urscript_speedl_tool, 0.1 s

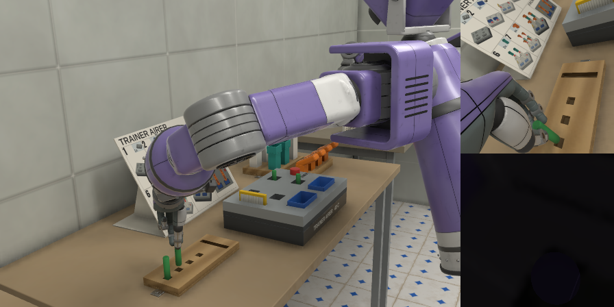R 347 321 1496, 0 100 0, -60 0 -80, 62, tips 15 8 125, 24 85 126, 6 85 126, -10 40 66. L -138 472 969, 0 100 0, 22 0 -97, 5, tips 16 -38 124, 23 -60 125, 6 -57 125, -10 -40 61. Base. Camera 563, -1 27 96, 100 4 0

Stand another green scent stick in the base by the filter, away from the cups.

speedl(in_tool([0.000, 0.000, 0.000, 0.00, 0.00, 0.00]), a=5) # right
rq_move(88) # right
set_thumb([0.000, 0.000, 0.000]) # right
set_index([0.000, 0.000, 0.000]) # right
set_middle([0.000, 0.000, 0.000]) # right
set_ring([0.000, 0.000, 0.000]) # right
speedl(in_tool([0.121, -0.142, -0.130, 0.01, 0.11, 0.17]), a=5) # left
rq_move(255) # left
set_thumb([0.000, 0.000, 0.000]) # left
set_index([0.000, 0.000, 0.000]) # left
set_middle([0.000, 0.000, 0.000]) # left
set_ring([0.000, 0.000, 0.000]) # left
set_base([0.000, 0.000, 0.00])
